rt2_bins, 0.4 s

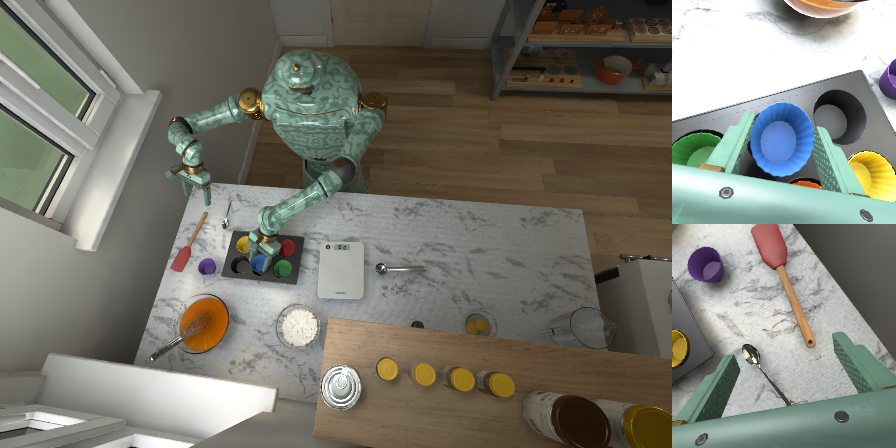R 517 -392 1013, 47 -17 -87, -36 -93 -1, 91. L 725 -129 935, 56 -34 -75, -51 -86 1, 56. Base. Camera 1008 290 2055, -38 -13 -92, -12 99 -8

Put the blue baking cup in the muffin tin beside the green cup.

0 129 128 127 128 128 128 44 130 128 110 128 128 128 75 128 128 128
